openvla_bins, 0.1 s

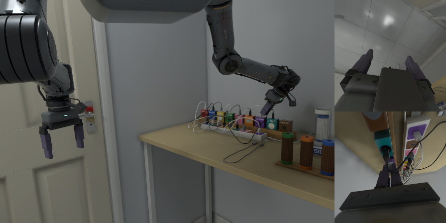R 498 3 1238, -32 74 59, -77 16 -61, 11. L -317 116 751, 6 98 18, 60 -18 78, 94. Base. Camera 375, -6 -98 -18

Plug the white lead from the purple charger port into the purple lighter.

127 131 128 128 128 128 0 128 128 128 128 128 128 255 128 128 128
